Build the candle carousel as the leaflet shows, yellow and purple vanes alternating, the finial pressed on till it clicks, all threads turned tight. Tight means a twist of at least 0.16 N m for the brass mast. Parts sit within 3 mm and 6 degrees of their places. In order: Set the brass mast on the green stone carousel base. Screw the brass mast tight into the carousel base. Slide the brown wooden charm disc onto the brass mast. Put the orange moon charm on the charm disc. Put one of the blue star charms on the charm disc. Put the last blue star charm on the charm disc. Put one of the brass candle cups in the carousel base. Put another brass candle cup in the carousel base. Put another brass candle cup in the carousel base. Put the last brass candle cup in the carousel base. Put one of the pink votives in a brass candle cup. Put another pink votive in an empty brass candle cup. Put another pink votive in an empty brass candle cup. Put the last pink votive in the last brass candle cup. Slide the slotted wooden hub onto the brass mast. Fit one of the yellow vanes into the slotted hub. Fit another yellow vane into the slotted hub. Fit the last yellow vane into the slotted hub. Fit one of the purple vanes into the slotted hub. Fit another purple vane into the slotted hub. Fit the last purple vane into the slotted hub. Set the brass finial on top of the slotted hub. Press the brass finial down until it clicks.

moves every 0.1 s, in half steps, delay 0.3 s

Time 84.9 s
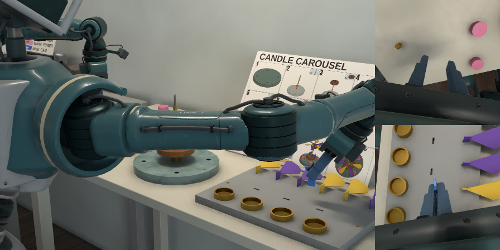C517 R565609513451584523542500591004e534563448 L436597616500600500531500405034e361544625

R438470600501454509500e485482624
R435474590500458507500e474468612
R432478582500464507500e465458601
R426480579500468507500e456456595
R415480582499472506500e451466589
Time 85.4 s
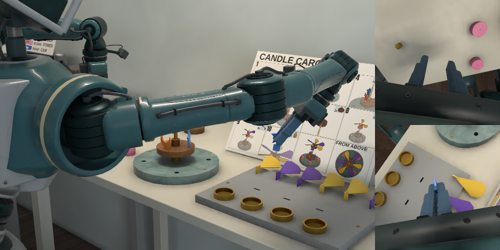C517 R550600542438578496494501600004e536560485 L437597616501600500531500405034e361544625

R401482582499478503500e457472572
R393488577499488503500e465478548
R386494570e474478532
R382504561500500500500
R378514552
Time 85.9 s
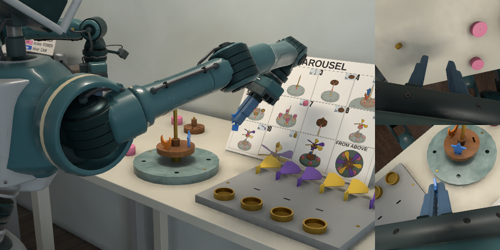C517 R527595564438575478468501595004e524550510 L436597616500600500531500405034e361544625

R380528540
R398542528
R438548516
R470542506e498510508
R491522501
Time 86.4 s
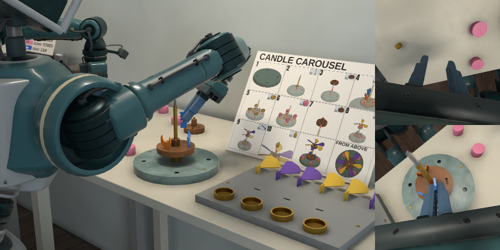C517 R495599578438575477467501594004e518546516 L436597616501600500531500405034e361544625

R497506499
hold
hold
R503500501
R504504502501500502500
